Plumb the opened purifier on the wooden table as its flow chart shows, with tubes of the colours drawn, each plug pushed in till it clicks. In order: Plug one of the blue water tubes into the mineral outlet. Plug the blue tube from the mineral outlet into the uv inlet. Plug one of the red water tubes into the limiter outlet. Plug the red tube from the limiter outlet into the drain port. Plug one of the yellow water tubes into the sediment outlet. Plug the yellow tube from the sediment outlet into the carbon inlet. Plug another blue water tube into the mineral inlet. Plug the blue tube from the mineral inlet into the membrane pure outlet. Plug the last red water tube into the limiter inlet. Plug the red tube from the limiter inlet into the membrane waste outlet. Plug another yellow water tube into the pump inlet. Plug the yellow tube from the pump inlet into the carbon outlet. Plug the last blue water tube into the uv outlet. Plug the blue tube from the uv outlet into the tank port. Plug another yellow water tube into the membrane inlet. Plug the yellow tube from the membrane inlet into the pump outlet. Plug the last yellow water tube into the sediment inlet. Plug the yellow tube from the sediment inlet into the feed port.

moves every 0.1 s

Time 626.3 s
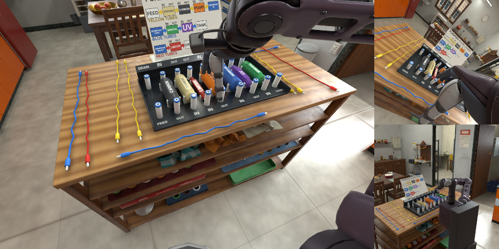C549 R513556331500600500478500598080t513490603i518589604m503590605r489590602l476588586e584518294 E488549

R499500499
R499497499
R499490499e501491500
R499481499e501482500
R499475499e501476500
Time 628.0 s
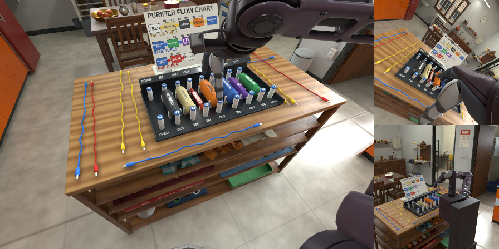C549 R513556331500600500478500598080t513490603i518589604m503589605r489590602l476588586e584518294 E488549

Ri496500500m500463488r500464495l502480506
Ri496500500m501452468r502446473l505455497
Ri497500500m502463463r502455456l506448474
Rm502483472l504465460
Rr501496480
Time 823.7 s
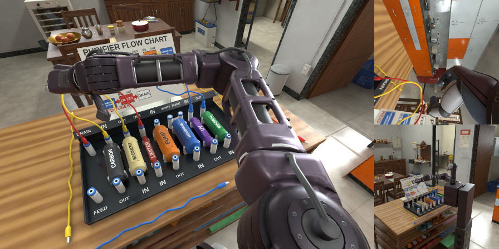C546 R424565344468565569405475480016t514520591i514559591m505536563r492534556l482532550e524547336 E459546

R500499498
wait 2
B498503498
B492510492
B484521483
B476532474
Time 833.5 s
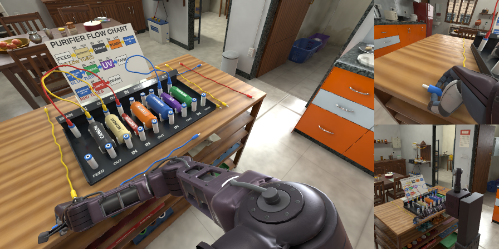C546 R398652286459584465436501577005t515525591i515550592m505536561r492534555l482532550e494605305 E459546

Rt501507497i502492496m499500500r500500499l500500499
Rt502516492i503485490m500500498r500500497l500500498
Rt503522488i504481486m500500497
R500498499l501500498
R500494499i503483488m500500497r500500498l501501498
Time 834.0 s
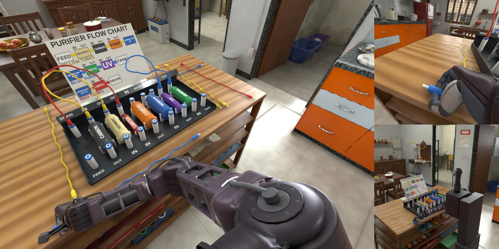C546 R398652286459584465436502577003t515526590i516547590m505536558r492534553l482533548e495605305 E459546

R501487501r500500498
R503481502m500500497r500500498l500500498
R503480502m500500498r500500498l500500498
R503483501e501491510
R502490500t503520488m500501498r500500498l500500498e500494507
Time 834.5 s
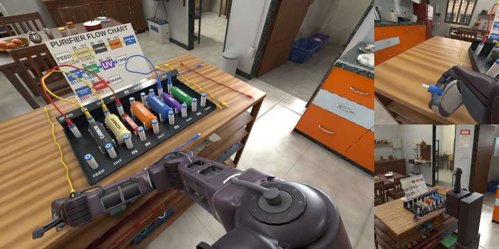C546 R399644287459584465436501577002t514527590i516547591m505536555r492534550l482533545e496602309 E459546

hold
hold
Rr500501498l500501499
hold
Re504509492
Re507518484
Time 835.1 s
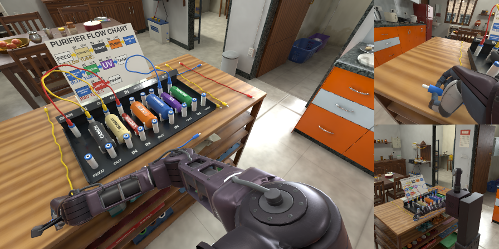C546 R400643287459584464436502577003t514527590i516548591m505537553r492535547l482534543e496603309 E459546

Re507522479
Rr500501500l500501499e506522477
Re505520476
hold
Re501506492
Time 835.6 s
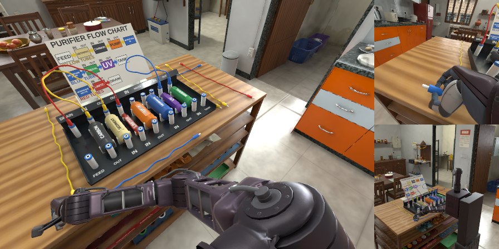C546 R400643287459584464436502577003t514527590i516548591m505537553r492536547l482535543e499613299 E459546

hold
hold
hold
R501496500501499500500
R502491501503497499500
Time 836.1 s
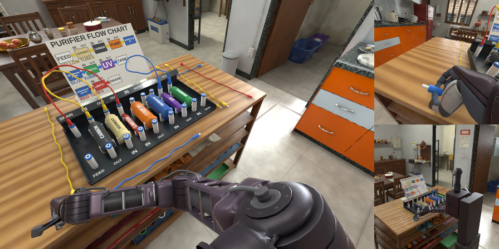C546 R400642287460584465436501576003t514527590i516548591m505537553r492536547l482535542e499613298 E459546

R504484502505495499500
R505478502508493499500
R507474502511490498500
R508470503513488497500
R507470503514487497500
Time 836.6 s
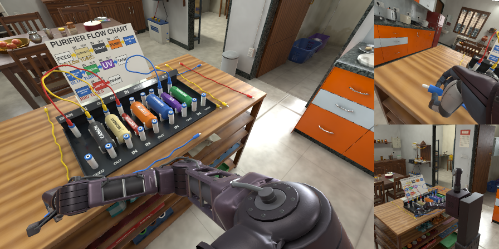C546 R404630289467591475424490564003t514527590i516548591m505537553r492536547l482535542e499608305 E459546

R507471503514487497500
R507473503514487496500e496477521
R507472503514487496500e496475520
R506473502515487497500e496476518
R506473502515487497500e496471520
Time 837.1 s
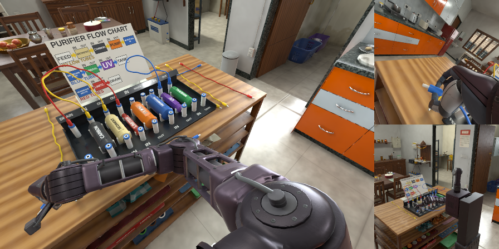C546 R407616292476597493411481541002t514527590i516548591m505537553r492536547l482535542e498596315 E459546

R506473502515487497500e495461524
R507472502514487497500e496453525
R507472502514487496500e496450522
R507472502514487496500e496448518
R507472502515487496500e498451514
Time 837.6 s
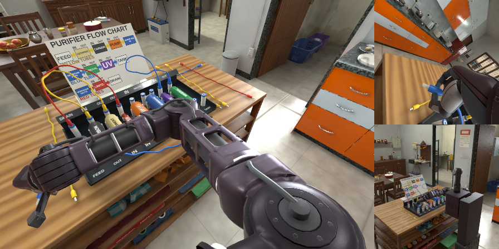C546 R411602294481597514403479513002t514527590i516548591m505537553r492536547l482535542e495573326 E459546

R507473502515487497500e501459510
R507473502515487497500e501456507
R507473502515487496500e503458506
R507473502515488496500
R507473501514488496500
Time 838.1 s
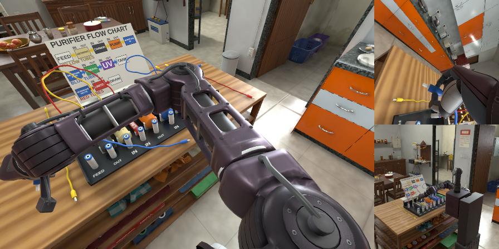C546 R415588297481591536402485485002t514527590i516548591m505537553r492536547l482535542e496552330 E459546

R507473501514487496500
R507473502515487497500
R507473502516487497500
R507473501515488497500e507472498
R507473501515488496500e508471497
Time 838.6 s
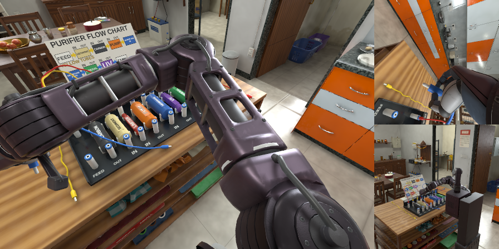C546 R419573299475580554408497461002t514527590i516548591m505537553r492536547l482535542e500538330 E459546

R507473501515488496500e509473497
R507473502516488496500
R507474502515488497500
R507475502514488497500
R506476501514489497500
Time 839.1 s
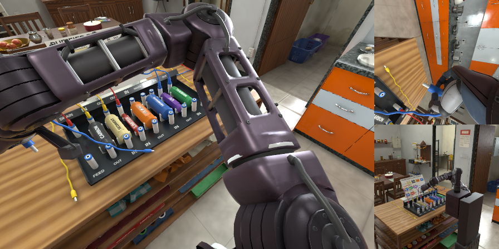C546 R422559301466565567419516443002t514527590i516548591m505537553r492536547l482535542e505526329 E459546

R506478501513490497500
R505480501512491497500
R504483501510493498500
R504484501509494498500
R504485500508494498500
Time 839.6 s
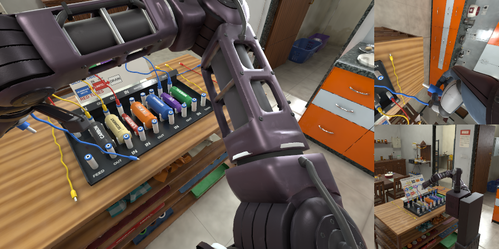C546 R425549303458553574429531437002t514527590i516548591m505537553r492536547l482535542e509519327 E459546

R504485500509493498500
R504486500509493498500
R504486500509494498500
R504486500508494498500
R503485501508494498500
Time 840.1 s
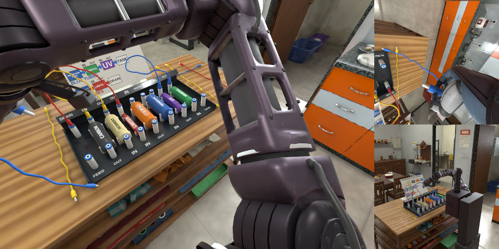C546 R427542303451544575438543435002t513527590i516548591m505537553r492536547l482535542e513516326 E459546

R504485501507494499500
R504485501506495499500e509492497
R504485500506495499500e509491496
R504485500506496499500
R504486500505497499500
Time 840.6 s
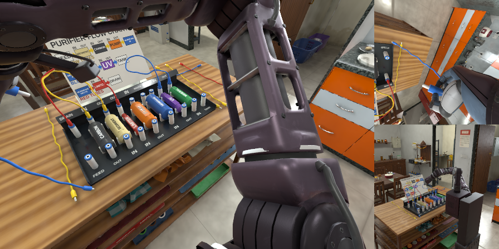C546 R429534305445536575445552435002t513527590i516548591m505537553r492536547l482535542e517512324 E459546

R504485501504498499500
R504485501503498499500
R503485501
R503484501
R504483501
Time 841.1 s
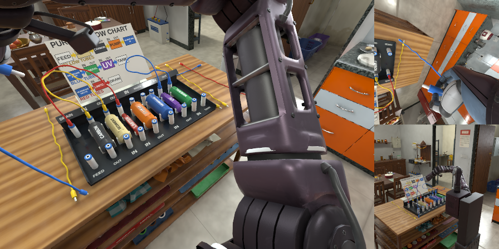C546 R431526306444534575447554435002t513528590i516548591m505537553r492536547l482535542e520509323 E459546

R505481501
R506480501
R505481501e509490493
R504483501e511488491
R503487500e508491494
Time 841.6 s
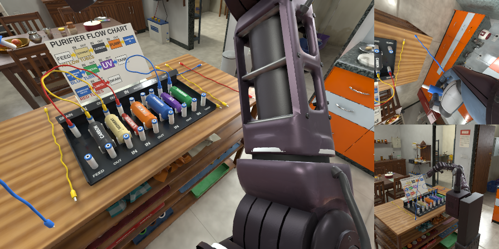C546 R434516307444534575447554435002t513528590i516548591m505537553r492536547l482535542e523505321 E459546

R502492499e504496497
R500497499
Rt506520488
R499499499
hold
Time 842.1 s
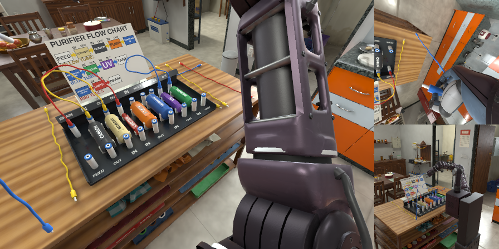C546 R434515307444534575447554435002t513527590i516548591m505537553r492536547l482535542e524504320 E459546

hold
hold
hold
hold
hold
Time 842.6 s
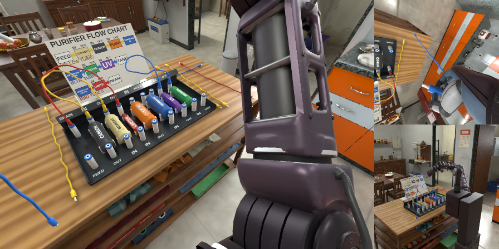C546 R434515307444534575447554435002t514527590i516548591m505537553r492536547l482535542e524504320 E459546

hold
hold
hold
hold
hold
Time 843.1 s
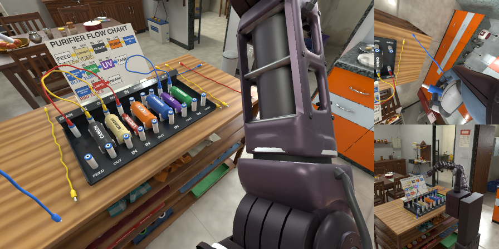C546 R434515307444534575447554435002t514527590i516548591m505537553r492536547l482535542e524504320 E459546

hold
hold
hold
hold
hold
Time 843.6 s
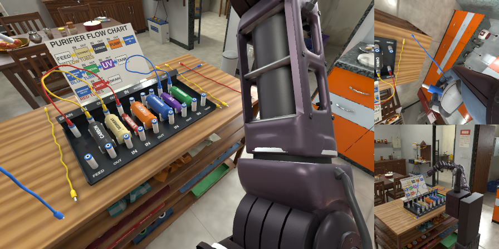C546 R434515307444534575447554435002t514527590i516548591m505537553r492536547l482535542e524504320 E459546

hold
hold
hold
hold
hold
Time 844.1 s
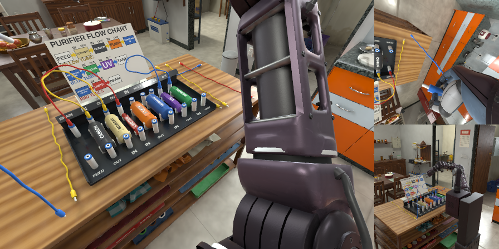C546 R434515307444534575447554435002t514527590i516548591m505537553r492536547l482535542e524504320 E459546

hold
hold
hold
hold
hold
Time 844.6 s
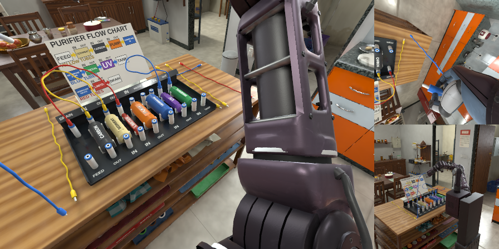C546 R434515307444534575447554435002t514527590i516548591m505537553r492536547l482535542e524504320 E459546

hold
hold
hold
hold
hold
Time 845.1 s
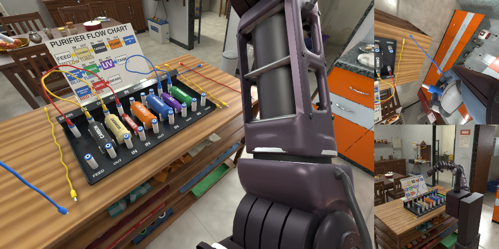C546 R434515307444534575447554435002t514527590i516548591m505537553r492536547l482535542e524504320 E459546

hold
hold
hold
hold
hold
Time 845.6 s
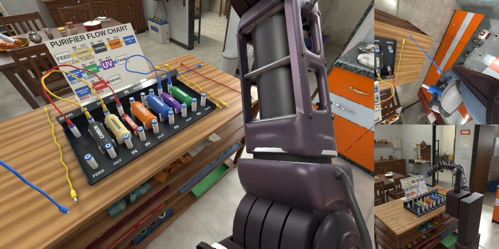C546 R434515307444534575447554435002t514527590i516548591m505537553r492536547l482535542e524504320 E459546

hold
hold
hold
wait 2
R501500500
R502500501500499500500
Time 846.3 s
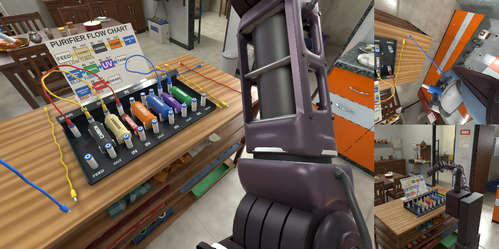C546 R435515308444534575447555435002t514527590i516548591m505537553r492536547l482535542e525504320 E459546

R503500504
R505499507
R507499510
R510500513
R512500516500499500500
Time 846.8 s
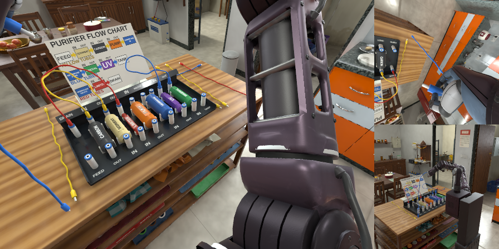C546 R438515313443534575447554435002t514527590i516548591m505537553r492536547l482535542e529507322 E459546

R514500518
R514499520500499500500t506520488
R515499520501499500500
R515500521501499500500e519511504
R515500521500499500500e519510503
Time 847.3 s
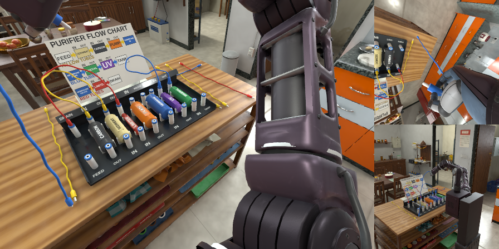C546 R446515325441534573449555434003t516527590i516548591m505537553r492536547l482535542e537513325 E459546

R515499521500499500500
R514499519500499500500
R512499517
R510500514
R508500511500499500500
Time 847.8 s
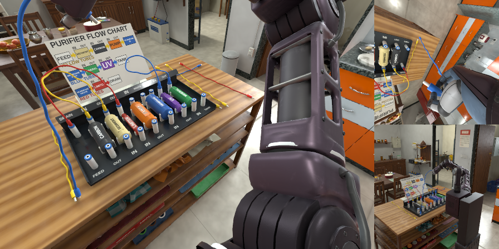C546 R453515334440534573450554433003t517527590i516547591m505537553r492536547l482535542e544519326 E459546

R506500508
R503502505
R501504502
R500509500
R501513501
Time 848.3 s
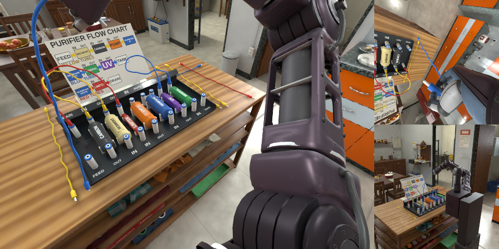C546 R455518337440534572450554433003t517527590i516547591m505537553r492536547l482535542e546521327 E459546

R503518503
R504522504
R505527506
R507530509e516517500
R510532513t501520488e520518498
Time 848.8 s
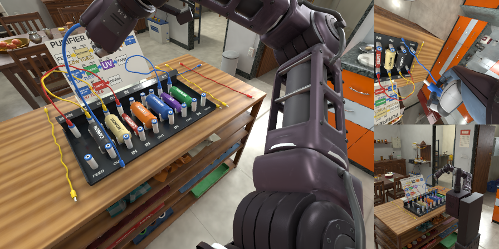C546 R458531341440534572450554433003t518527590i516547591m505537553r492536547l482535542e552529328 E459546

R514533518
R519534524
R522535529
R523533533
R524530535
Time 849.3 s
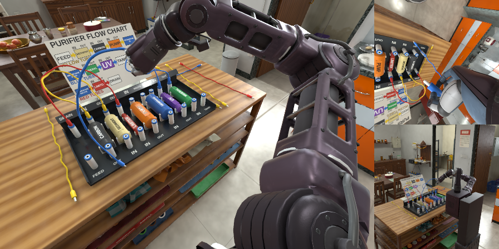C546 R468549356439534572450554432003t517527590i516547591m505537553r492536547l482535542e563540325 E459546

R524529536
R523529536
R522527536
R520526536499500500500
R518523532498500501500
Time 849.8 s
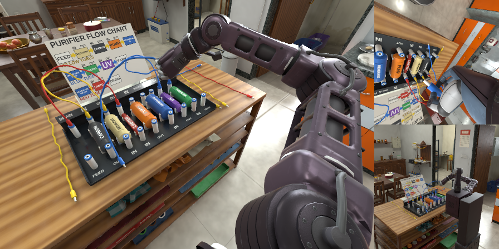C546 R480564375439535571450553432003t517527590i516547591m505537553r492536547l482535542e569547323 E459546

R515520527498500502500t500520488i504482487
R511515521498500502500
R508511515498500502500
R505506508498500502500
R502503504
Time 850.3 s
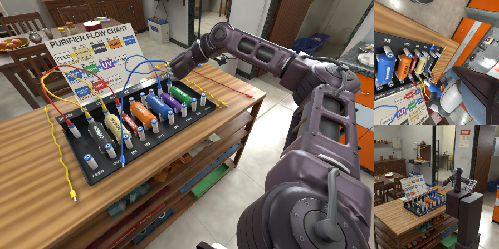C546 R485570384437535570448548429003t516527590i515548591m505537553r492536547l482535542e568549323 E459546

R500501501499500501500
hold
hold
hold
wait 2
R499499498
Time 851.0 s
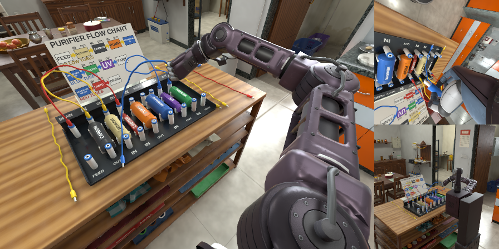C546 R485571384437535569448548429003t516527590i515548591m505537553r492536547l482535542e568549323 E459546

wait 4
R499499498
B500499500
R499499498
R499500498t500519489 B500498501
R498500497 B500497501
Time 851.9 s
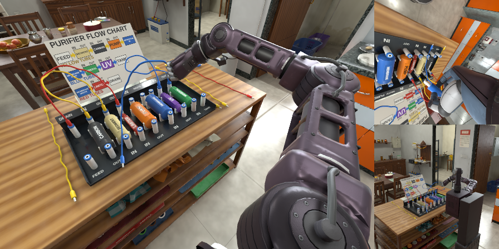C546 R485570384437535569448548429003t516527590i515548591m505537553r492536547l482535542e568549323 E459546

B500497501
R498499497 B500497501
R497499496 B500496501
R496499495 B500495501
R497500496 B500495501
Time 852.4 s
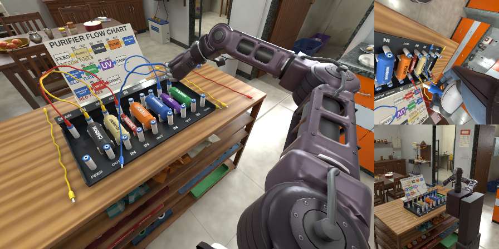C546 R484570383437535569448548429002t512528590i515548591m505537553r492536547l482535542e568549323 E459546

R498500496 B499495501
R497499496 B499495501
R496499495 B500494502
R495499494500501500500 B500494502
R495500495 B500493502
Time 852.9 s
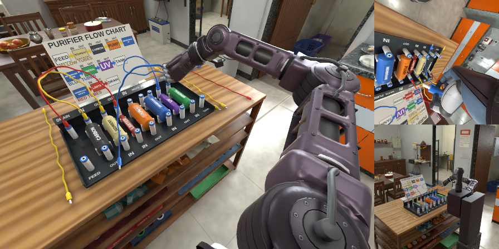C546 R482570381438535570448548429002t512528590i515548591m505537553r492536547l482535542e568549323 E459546

R496499495e501498499 B500493502
R496499494e500497499 B500492502
R495500494e501498499 B500492502
R495499493e501499499 B499491502
R495499493 B499491502
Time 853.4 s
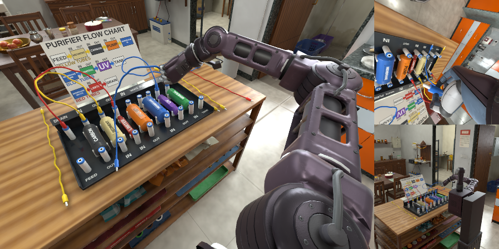C546 R480571379438535570447548429002t512528590i515548591m505537553r492536547l482535542e569548323 E459546

R495499493500501500500 B500490502
R494500493 B500490502
R493500493 B500490503
R493500492 B500490503
R494499492 B500489503
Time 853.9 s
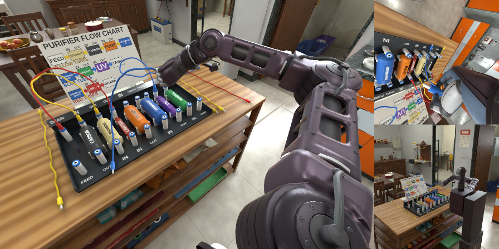C546 R477570375439535571447548430002t512528590i515548591m505537553r492536547l482535542e568548323 E459546

R493499492500501500500 B499488503
R494499492t505519489i504481486 B499488503
R493499491 B499488503
R493500492 B500488503
R492500491 B500487503
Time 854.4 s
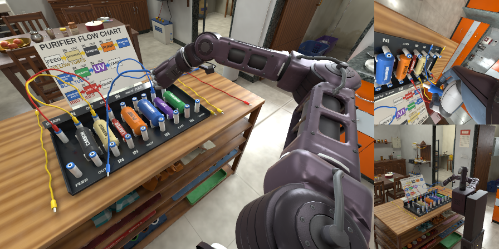C546 R474570372439535571446547431002t513527590i516548591m505537553r492536547l482535542e568548324 E459546

R492500491500501500500 B500487503
R492499491 B499486504
R492499491 B499486504
R492499491501501500500 B500486504
R492500490 B500486504
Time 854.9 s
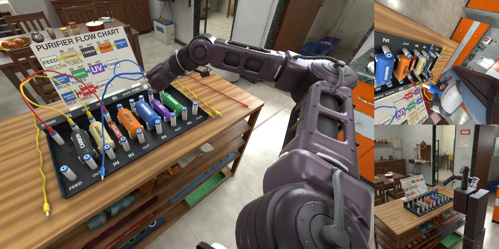C546 R470570368440535572445548432002t513527590i516548591m505537553r492536547l482535542e566548324 E459546

R491500490 B499485504
R491500490 B499485504
R491499489500501500500 B500484504
R491499490 B500484504
R490499491 B499484504
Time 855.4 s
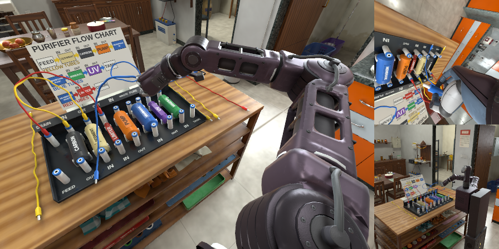C546 R466570363442535573444548432002t513527590i516548591m505537553r492536547l482535542e565547325 E459546

R490499490 B499484504
R490499489500501500500 B500484504
R491499489 B500484504
R490500489500501500500e495495502 B499483504
R490500489 B499483504
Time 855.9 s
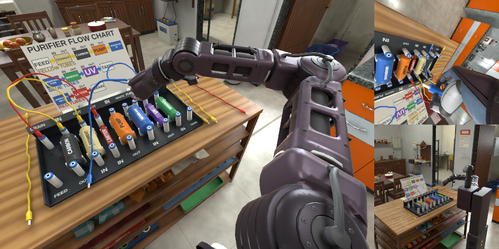C546 R461570358443535574443548433002t513527590i516548591m505537553r492536547l482535542e562546327 E459546

R491500489500501500500 B500483504
R490500489 B500483505
R489500489 B499483505
R489500489500501500500 B499482505
R490499489 B499482504
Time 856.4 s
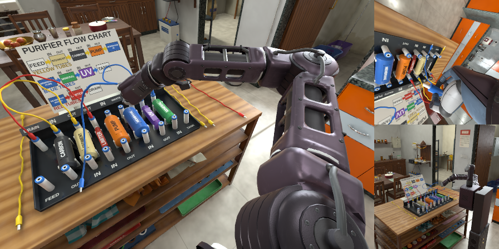C546 R456570354444535575442548434002t513527590i516548591m505537553r492536547l482535542e558544329 E459546

R490499488 B500482504
R490500489500501500500 B500482504
R488500489 B499482505
R488500489 B499482505
R489499488500501500500 B499482505
